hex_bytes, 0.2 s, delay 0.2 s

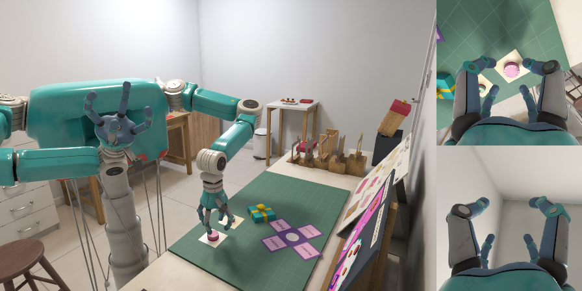R -191 85 503, 41 -74 -53, 4 -57 82, 86, tips 0 -50 123, 49 0 123, 0 49 123, -49 0 123. L -29 507 699, 1 100 0, -45 0 -89, 60, tips 0 37 123, 37 0 123, 0 -37 123, -37 0 123. Camera 579, -1 33 94, 100 4 0

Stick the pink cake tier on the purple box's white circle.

74999A6EC5A46F78F45108008008008008008008008008008008008008028018048027F57E884D800800800800800800800800800800800800
